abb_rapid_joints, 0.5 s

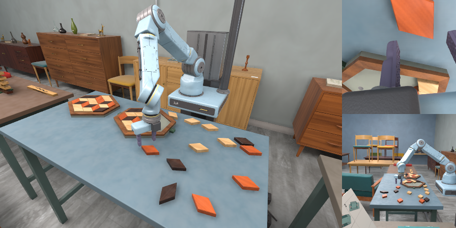R joints 17 51 33 99 -52 49 -37, 592 46 49, 0 0 -100, 88 -48 0, 52. Torso joints 538. Base. Camera 1046 362 469, -78 -40 -49, -47 88 2
MoveAbsJ [16.9,50.6,33.1,99.4,-52.2,49.2,-37.2], vmax, fine, tool0;
g_MoveTo 51.5;
Set_torso [538.1];
Set_base [0.0,0.0,0.0];

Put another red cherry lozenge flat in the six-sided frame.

MoveAbsJ [14.9,52.1,32.8,97.5,-52.3,49.4,-36.6], vmax, fine, tool0;
